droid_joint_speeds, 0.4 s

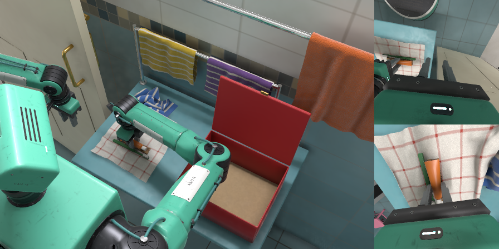R joints 66 -2 -95 77 -113 80 -10, 504 145 27, 0 1 -100, 100 3 0, 24. L joints 102 70 -122 133 79 -73 63, 398 321 164, -1 1 -100, -1 100 1, 33. Torso joints 690. Base. Camera -87 -480 1328, 48 31 -82, 53 -85 -1

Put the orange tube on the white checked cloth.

[0.00, 0.00, 0.00, 0.01, 0.00, 0.00, 0.01, 0.65, 0.00, 0.00, 0.00, 0.00, 0.00, 0.00, 0.00, 0.70, 0.000, 0.000, 0.000, 0.000]
